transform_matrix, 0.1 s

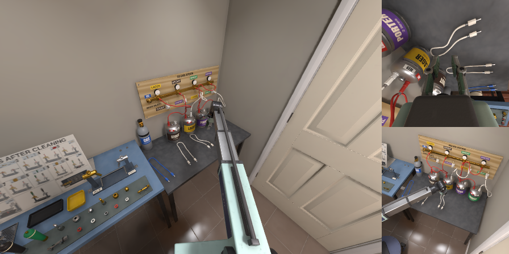R 897 -35 191, 20 16 -97, -97 -14 -22, 28. Head -4 38. Camera 41 164 865, 78 -5 -62, -6 -100 0
matrix: 0.173 -0.965 0.196 0.897 -0.977 -0.144 0.156 -0.035 -0.122 -0.219 -0.968 0.191; gripper: 0.028
head: -0.063 0.667

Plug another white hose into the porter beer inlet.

matrix: -0.216 -0.975 0.040 0.890 -0.974 0.218 0.053 -0.045 -0.061 -0.028 -0.998 0.168
head: -0.066 0.668
